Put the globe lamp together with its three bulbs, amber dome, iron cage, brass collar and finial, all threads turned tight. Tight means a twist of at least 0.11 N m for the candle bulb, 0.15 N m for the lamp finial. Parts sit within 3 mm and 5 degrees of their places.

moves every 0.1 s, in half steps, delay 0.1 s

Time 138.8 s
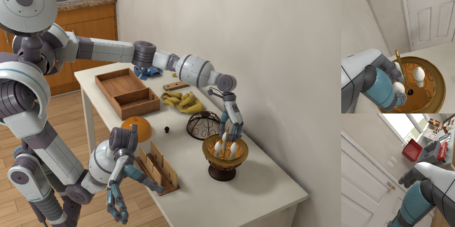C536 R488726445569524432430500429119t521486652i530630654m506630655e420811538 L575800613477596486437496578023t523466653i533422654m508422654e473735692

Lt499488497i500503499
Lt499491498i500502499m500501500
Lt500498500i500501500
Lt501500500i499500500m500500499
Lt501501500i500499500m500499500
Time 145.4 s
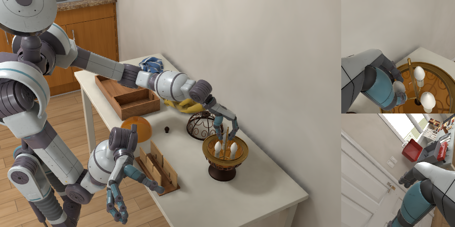C536 R487726445569524432430500429119t521486652i530630654m506630655e419811538 L574800613504596474401500484022t523464653i533420654m509421654e456768694

L505504504497578500500
L506504501499578498500e535460483
L506504501499578498500
L506504501500578500500
L504504499498558501500
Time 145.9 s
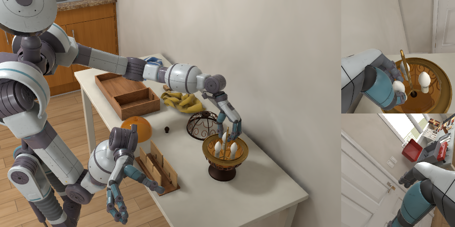C536 R488726445569524432430500429119t521486652i530630654m506630655e419811538 L574800613486596477415500553022t523463653i533420654m509420654e463758693

L503502500498528501500
hold
hold
Lt498487496
Lt499494498i500503499m500503499
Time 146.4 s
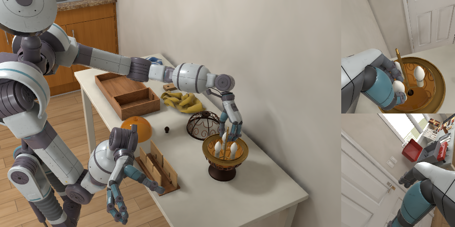C536 R488726445569524432430500429119t521486652i530630654m506630655e419811538 L575800613479596482436500577022t522463653i533419654m509420654e468754686

Lt501500500i500499500m500499500
Lt500501500
Lm500499500
Lt499501500i500499500
Lt500502500i500499500m500499500
L498502501500478500500t500502500m500499500
L496502501500444500500t500501500i499499500m500499500e457546539
L494500502500422500500i499500500e438584525
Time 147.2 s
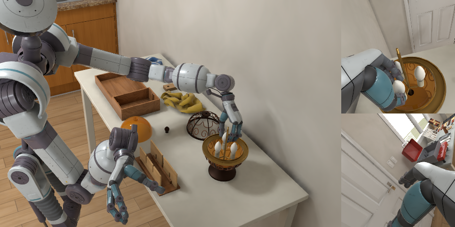C536 R488726445569524432430500429119t521486652i530630654m506630655e419811538 L575800613479596481432500574028t523466653i534417654m509417654e467755687

L494498502500416500500e438594502
L496500501500414500500t500501500i500501500
L496498498502414499500
L496496498502412499500
L495500496500408500500
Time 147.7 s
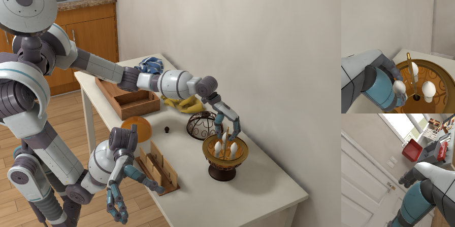C536 R488725445569524432430500429119t521486652i530630654m506630655e420811538 L574800613496596472401499511029t522466653i533416654m509417654e454773690

L495502496500400500500
L495502494503394500500t499501500i500502500m500503500
L495502491504392502500i500504500m500505500
L498502491504412502500
L499502493504452502500t500496500i500499500m500500499
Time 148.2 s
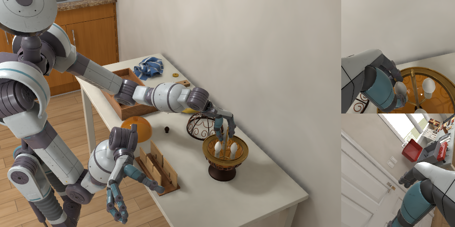C536 R487725445569524432430500429119t521486652i530630654m506630655e420811538 L574800613519596479428499430029t521469653i533419654m509419654e454782670

L500504500503502500500t501489498i500502499m500502499
L502504506503556500500t502483496i499506498m500505497e485498565
L503504508502592499500t502483496i499507498m500507498
L505502509500606497500i499507498e480480611
L505502506499606498500t499484496e490468599
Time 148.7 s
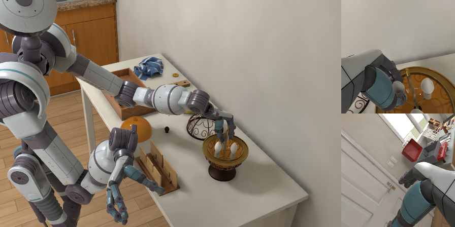C536 R487725445569524432430500429119t521486652i530630654m506630655e419811538 L574800612516596479420500441023t523465653i533421654m509422653e454781673

L506502505499598498500
L505500504497592500500
L504500502497588500500
L504500502497588500500
L506502501497586500500
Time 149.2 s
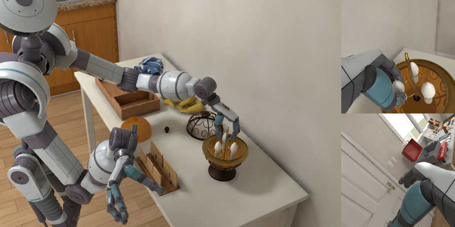C536 R488726445569524432430500429119t521486652i530630654m506630655e419811538 L574801613494597475402500521023t523464653i533420654m509421654e455771690

L504502499497586500500e553442467
L503500498497578500500t499490498i499506499m499505498
L502500499498548501500t500497500i500502500m500502500
Lt500501500i500499500m501500500
L498500501500504500500m501499500
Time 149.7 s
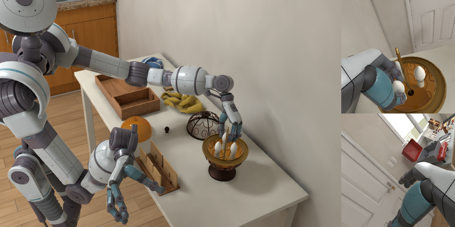C536 R488726445569524432430500429119t521486652i530630654m506630655e419811538 L575801613480596482434500575023t522464653i533419654m509420654e467759682

Lt500501500i500499500m500499500
L500500500500500500500t500501500i500499500m500499500
L499500498500492500500
L497500500500462500500e465554507
L495500504500432500500m500500499e438594502
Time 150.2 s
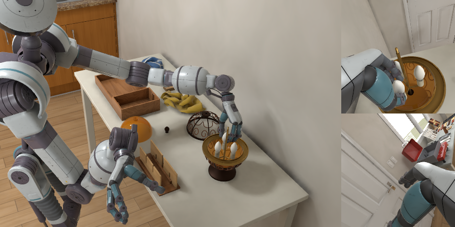C536 R488726445569524432430500429119t521486652i530630654m506630655e419811538 L575801613479596482435500576028t522465653i534417654m510418654e467759682

L494500505500414500500i500501500
L495496504500410500500e443568508
L497494502500408500500i500502499
L494502499500408500500
L496500498500404500500
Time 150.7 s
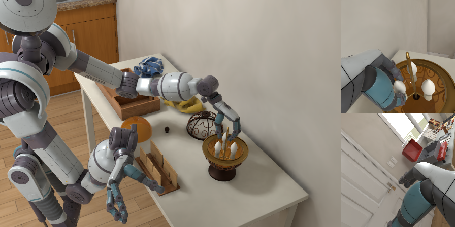C536 R487725445569524432430500429119t521486652i530630654m506630655e419811538 L574800613493596473403499524028t522466653i534417655m510418653e453778683

L495500496501400502500i499502500
L495500494503394500500t499501500i500498501m500501501
L497502492503392500500i500497501m500503501
L498502491503404500500
L499502493504442502500t501493499i500502499m499500499
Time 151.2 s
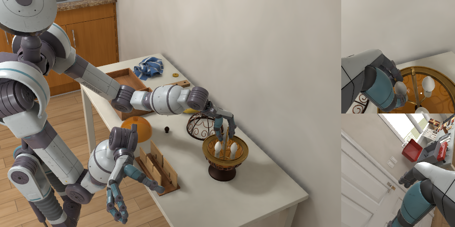C536 R487725445569524432430500429119t521486652i530630654m506630655e419811538 L574800613516596476419499441029t521468653i533417654m510418654e451787664

L502502499506490501500t502486497i499506498m499502498e510492490
L504504505504546499500t502481495i499509498m499505497
L505504509502586499500
L506502511500606500500e484488613
L507502509499608498500e495472608
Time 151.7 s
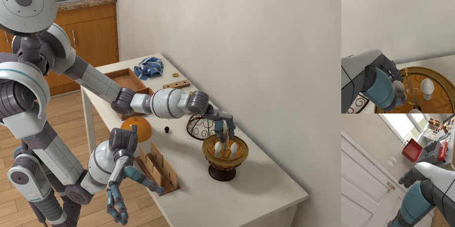C536 R487726445569524432430500429119t521486652i530630654m506630655e419811538 L574801612517596479422500438023t522464652i533420654m508421653e451787665

L508500507499604498500t500485496i499506499
L506500505497598500500m500504499
L505500504497594500500
L507500502497592500500
L507500502497592500500
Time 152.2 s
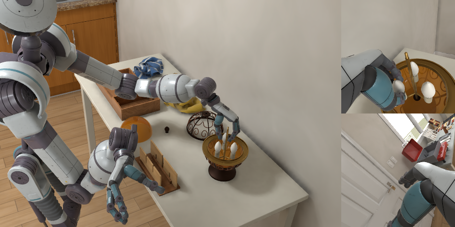C536 R488726445569524432430500429119t521486652i530630654m506630655e419811538 L574801613494597475402499522023t522463652i534419654m508420653e454777684

L506500498497592500500
L504500499497574500500t500493498i499504499m500503499e557436466
L502500499498542501500t500499500i500501500m500501500
Lt500501500i500499500m500499500
hold
